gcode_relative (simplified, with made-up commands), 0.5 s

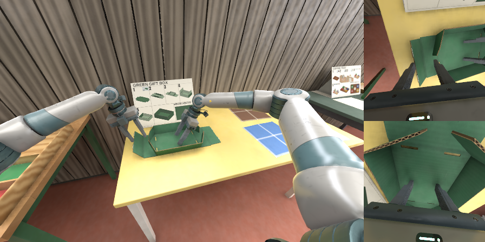R 650 -167 19, 3 46 -89, -100 6 0, 70. L 663 53 76, -1 -27 -96, -6 -96 27, 60. Base. Head -17 35. Camera 136 -26 516, 78 -24 -58, -30 -95 0

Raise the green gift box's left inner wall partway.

T1 G91 G1 X0.0 Y0.0 Z0.0 A0.0 B0.0 C0.0 S69.9
T2 G91 G1 X1.4 Y22.4 Z-28.1 A-7.4 B0.7 C0.3 S59.0
